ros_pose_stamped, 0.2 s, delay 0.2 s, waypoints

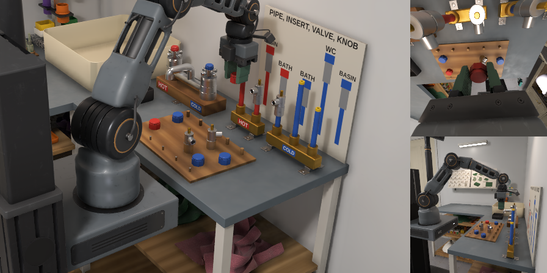R 551 146 968, 0 1 -100, 8 -100 -1, 33. Base. Camera -546 -1057 1667, 56 67 -48, 79 -62 5
pose: {position: {x: 0.5508, y: 0.1461, z: 0.9678}, orientation: {x: -0.999, y: -0.038, z: 0.001, w: 0.004}}
gripper: {position: 0.0327}
base: {forward: 0.0000, left: 0.0000, turn_left: 0.000}

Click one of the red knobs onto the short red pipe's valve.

pose: {position: {x: 0.6297, y: 0.1414, z: 0.9728}, orientation: {x: -1.000, y: -0.006, z: -0.002, w: 0.002}}
gripper: {position: 0.0210}
base: {forward: 0.0004, left: 0.0000, turn_left: -0.001}
